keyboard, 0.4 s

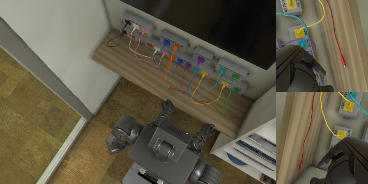R 343 1532 291, 82 58 0, 0 0 100, 12, tips 13 22 104, 13 56 105, 5 37 63, -8 34 56, -18 33 50. L 61 1532 471, -36 57 74, -90 -1 -43, 11, tips 12 -23 104, 12 -56 105, 5 -37 62, -8 -34 55, -18 -33 50. Base. Camera 2504, -7 94 34, 100 7 0

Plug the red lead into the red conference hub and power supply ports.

B -25 -57 -0.1
